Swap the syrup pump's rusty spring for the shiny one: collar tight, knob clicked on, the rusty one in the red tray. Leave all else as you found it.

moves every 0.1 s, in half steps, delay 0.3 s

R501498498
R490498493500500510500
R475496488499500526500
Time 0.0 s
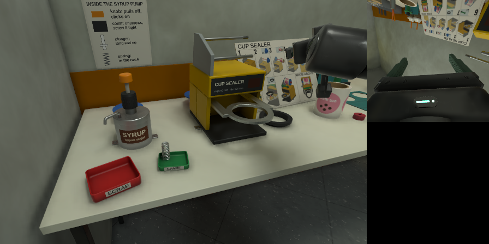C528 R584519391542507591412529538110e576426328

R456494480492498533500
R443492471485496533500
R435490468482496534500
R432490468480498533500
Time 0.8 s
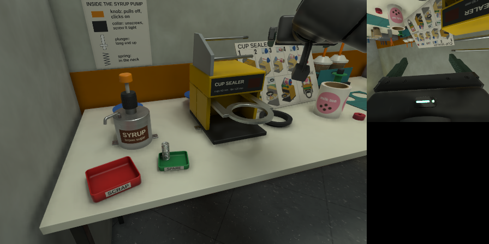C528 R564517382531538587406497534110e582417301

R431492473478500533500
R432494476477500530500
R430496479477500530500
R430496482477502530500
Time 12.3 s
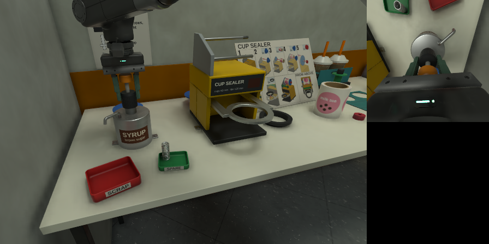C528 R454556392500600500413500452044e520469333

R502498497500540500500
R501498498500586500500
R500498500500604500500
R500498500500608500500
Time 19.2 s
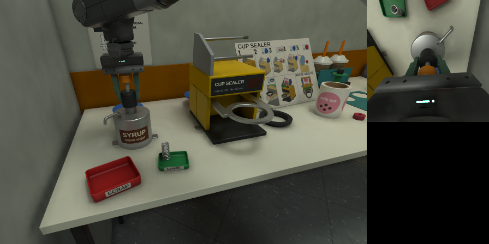C528 R454556392500600500408500460044e520469333

R501496498500540500500
R501496498500586500500
R501500498500606500500
R503500499500610500500
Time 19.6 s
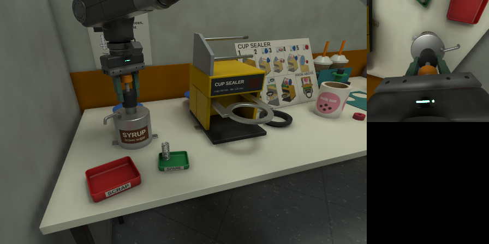C528 R455556392500600500430500429044e520469333

R504500498500610500500
R503498499500610500500
R501498498500608500500
R503498499500608500500
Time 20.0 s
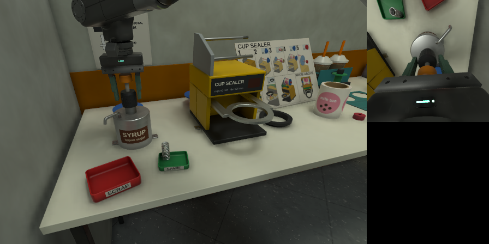C528 R454556392500600500400500505055e520469333

R503500499500610500500
R503498499500610500500
R501498498500608500500
R501498498500608500500
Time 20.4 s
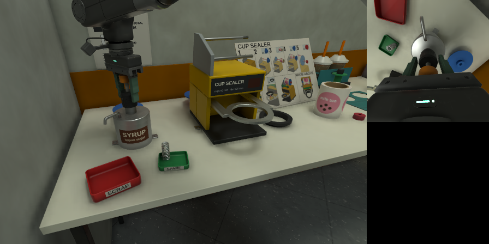C528 R454556392500600500429500570055e520469333

R501500498500610500500
R503500499500610500500
R503498499500608500500
R503498499500608500500
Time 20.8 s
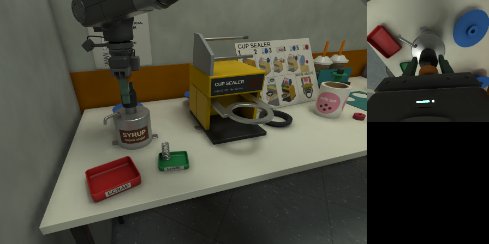C528 R454556392500600500515500599055e520469333

R501500498500610500500
R501500498499610502500
R501498498499608502500
R503498499500608500500
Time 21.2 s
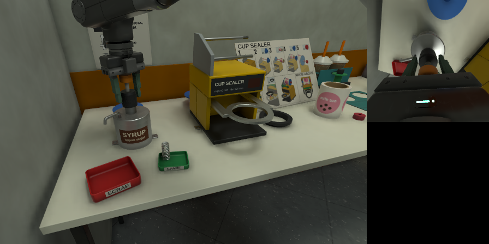C528 R454556392501600500583499555055e520469333

R503498499500610500500
R501498498500610500500
R501498498500608500500
R503500499500608500500
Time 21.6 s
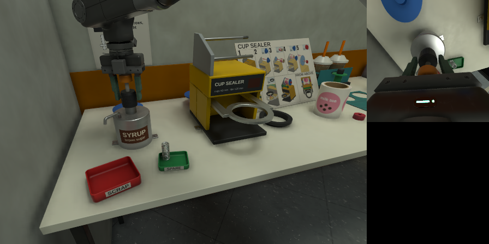C528 R454557392500600500597500476055e520469333

R503500499500610500500
R503498499500610500500
R501498498500608500500
R501498498502602501460
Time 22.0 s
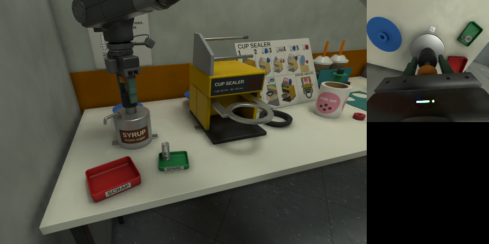C528 R454557392500600500556500417055e520469333

R501498498502564501460
R503498499500524500460
hold
R501498496500500500460
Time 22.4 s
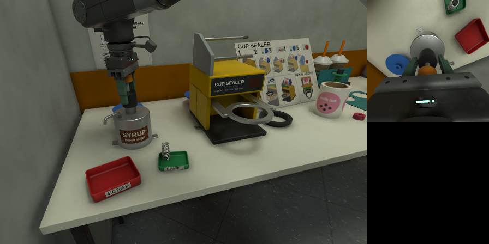C528 R454557392500600500478500402055e520469333

R501498498500500500490
R501498498500500500490
R501498498500500500490
hold
hold
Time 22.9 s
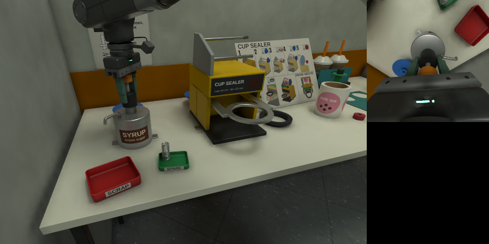C528 R455557392500600500467500406044e520469333

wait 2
R499494497500494500500
R499490497500482500500
R501490496500446500500
R502490497500410500500
R502490497500394500500
R502490497500390500500
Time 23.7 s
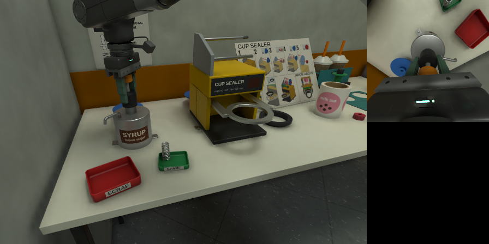C528 R455557392500600500486500401044e521469333

R501490496500390500500
R501490496500390500500
R501490496500390500500
R501490496500390500500
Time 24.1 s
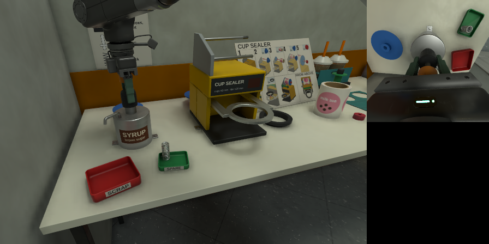C528 R455557392500600500554500416044e521469333

R501490496500390500500
R502490497500390500500
R502488497500390500500
R502488497500390500500
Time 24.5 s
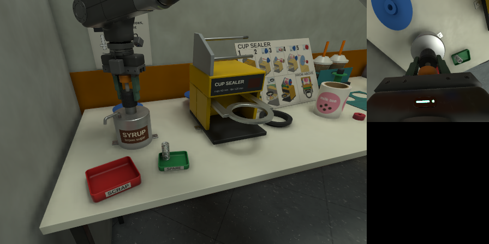C528 R454556392500600500600500493044e520469333

R502488497500388500500
R502488497500388500500
R502488497500390500500
R502488497500390500500
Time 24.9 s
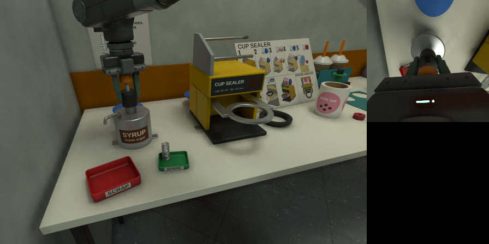C528 R454556392500600500572500570044e520469333

R502488497500390500500
R502488497500390500500
R502488497500390500500
R502488497500390500500
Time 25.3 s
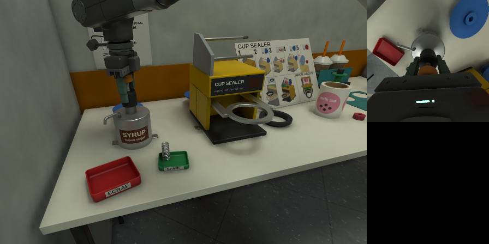C528 R454556392500600500497500600044e520469333

R502488497500390500500
R502488497500390500500
R502488497500390500500
R502488497500390500500
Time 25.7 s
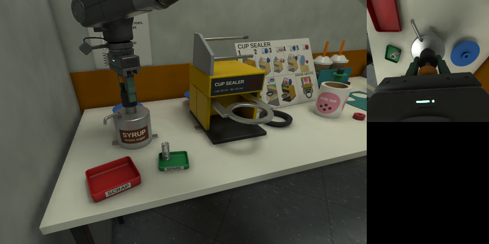C528 R454556392501600500424500565044e520469333

R502488497500390500500
R501488498500390500500
R501488498500390500500
R501488498500398500500
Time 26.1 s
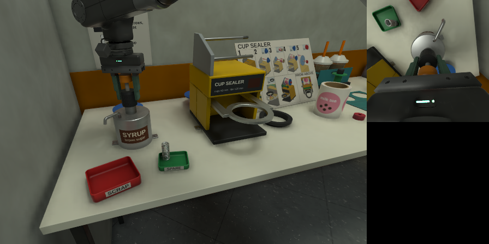C528 R454556392500600500401500488044e520469332

R501488498500436500500
hold
hold
hold
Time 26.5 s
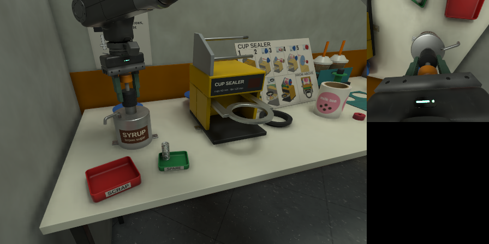C528 R455556392500600500430500428044e521469333

R501494498500500500511
R501496498500508500500
R501498498500548500500
R501498498500588500500
R501498498500606500500
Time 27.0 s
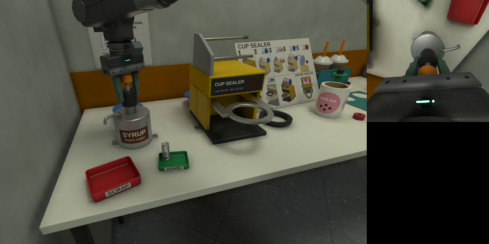C528 R455556392500600500430500429044e520469333

R501500498500608500500
R503500499500608500500
R503500499500610500500
R503500499500610500500
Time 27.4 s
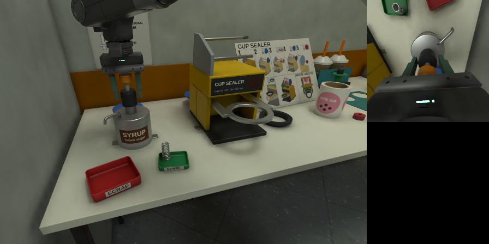C528 R454556392500600500400500495055e520469333

R501498498500608500500
R502498497500608500500
R504498498500608500500
R503498499500610500500
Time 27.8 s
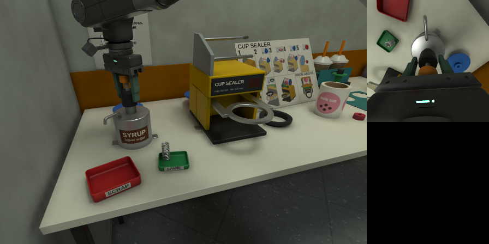C528 R454556392500600500429500571055e520469333

R503498499500610500500
R501500498500608500500
R501500498500608500500
R503498499500610500500
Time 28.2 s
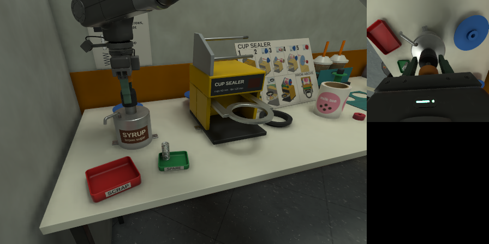C528 R454556392501600500505500600055e520469333

R503498499502610501500
R503498499502608501500
R501498498500608500500
R501498498499608502500
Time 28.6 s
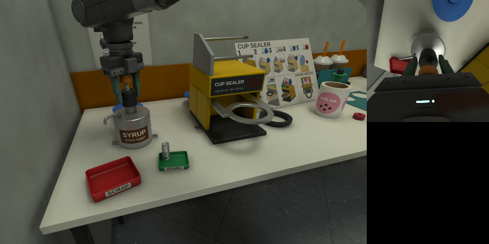C528 R455556392501600500571500571055e520470333

R501500498499610502500
R503498499500610500500
R502498501500608500500
R501498498500608500500
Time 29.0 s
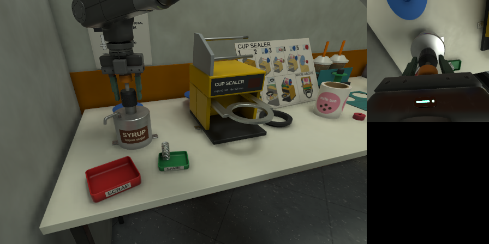C528 R454556392500600500599500485055e520469333

R501500498500610500500
R501500498500610500500
R503498499500608500500
R503498499500608500500
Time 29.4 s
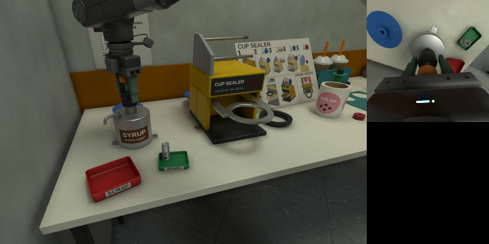C528 R454557392500600500555500417055e520469333

R503498499500602500460
R501498498500564500460
R501498498502524501460
R501498498502506501500
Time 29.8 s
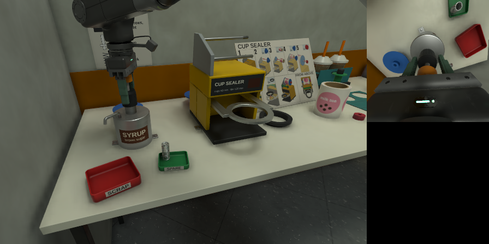C528 R454557392500600500478500402055e520469333

R503498499
R501498498500500500490
R501498498500500500490
R501498498500498500490
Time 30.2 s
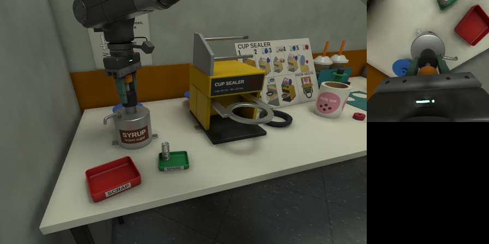C528 R455557392500600500467500406045e520469333

hold
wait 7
R501494496500494500500
R501490496500482500500
R502490497500448500500
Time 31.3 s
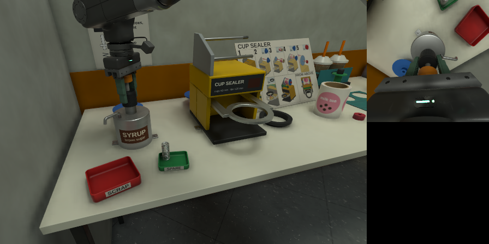C528 R455557392500600500467500405044e520469333

R502488497500412500500
R502488497500394500500
R501488496500390500500
R501488496500392500500
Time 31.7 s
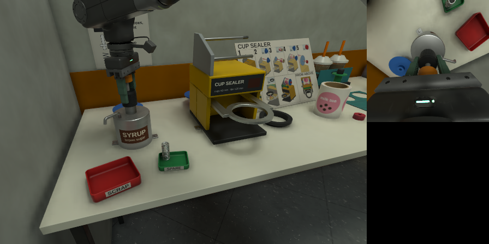C528 R455557392500600500495500400044e521469333

R501488496500392500500
R501488496500390500500
R501488496500390500500
R502488497500392500500
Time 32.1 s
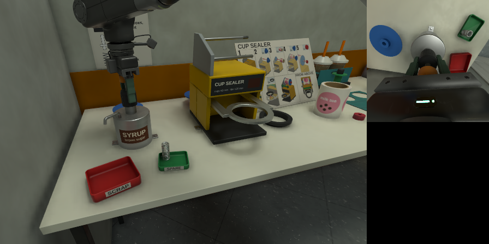C528 R455557392500600500562500421044e521469333

R502488497500392500500
R502488497500390500500
R502488497500390500500
R502488497500390500500
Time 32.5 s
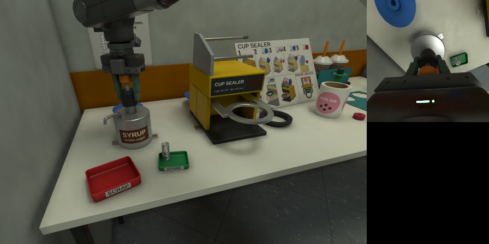C528 R454557392500600500600500502044e521469333

R501496498500400500500
R500500500500440500500
R503500499500480500500
hold
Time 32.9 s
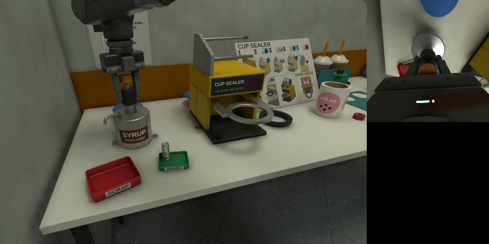C528 R454555392500600500573500568044e521469333

hold
R501480498
R501460498
R501442498
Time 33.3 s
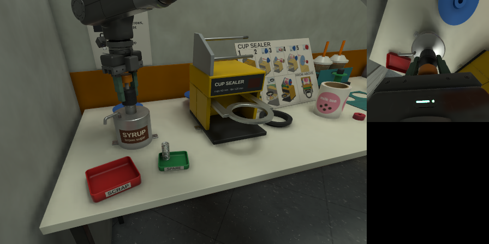C528 R455555392500600499552500585044e520469333

R503434499
R503432499
R507434497
R526444484
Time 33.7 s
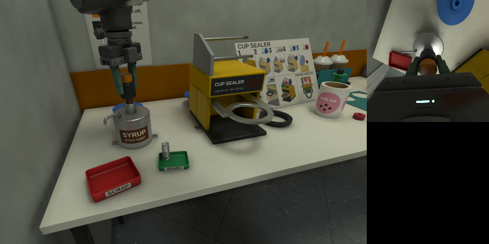C528 R454548392500600499552500585044e522466332

R551456467
R573476453
R588496446
R593508442
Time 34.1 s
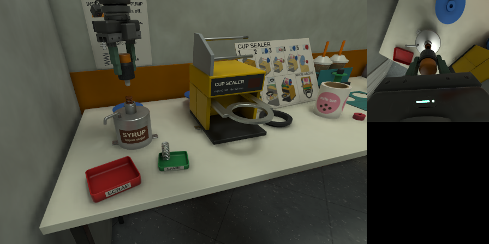C528 R458533390500600499552500585044e528455328

R593508442
R593510442
R593512442
R591518444
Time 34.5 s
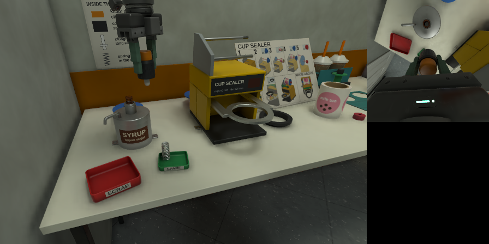C528 R477533378500600500552500585044e543438319

R588526446
R582542447
R576556452
R559574463
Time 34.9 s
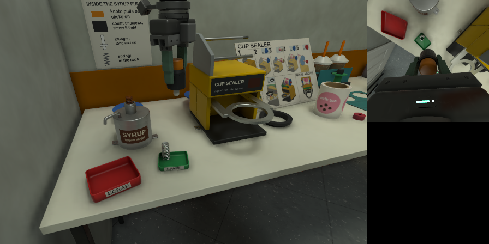C528 R495536367500600500552500585044e553430313

R541588475
R522600486
R509602494
R503598499
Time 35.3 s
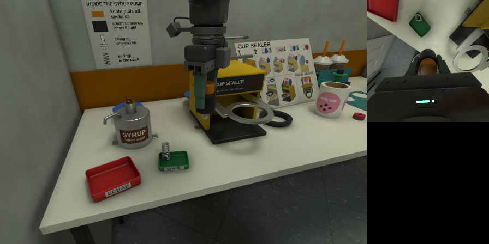C528 R512551356500600499552500585044e556427311

R500590500
R501570498
R504550498
R503538499
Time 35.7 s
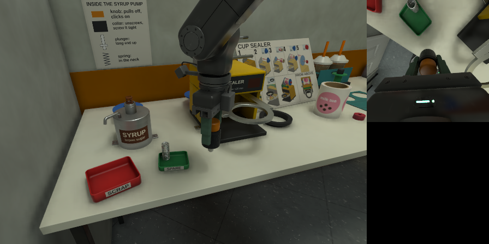C528 R513574355500600499552500585044e543438319

R501534498
R500530500
R501524498
R503514499
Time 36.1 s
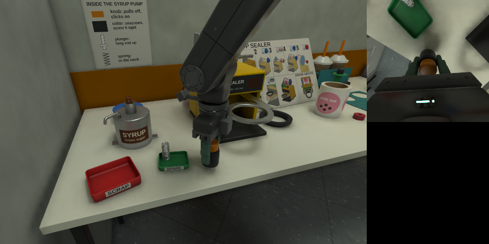C528 R513584355500600499552500585044e538443322

hold
hold
R501502498500500500526
hold
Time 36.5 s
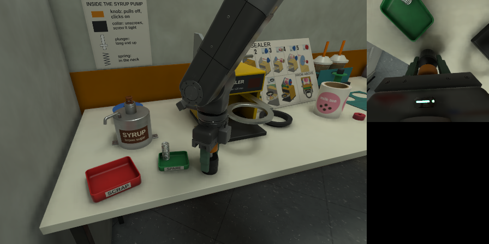C528 R513590355500600499552500585044e534447323

hold
hold
hold
hold
R503486499
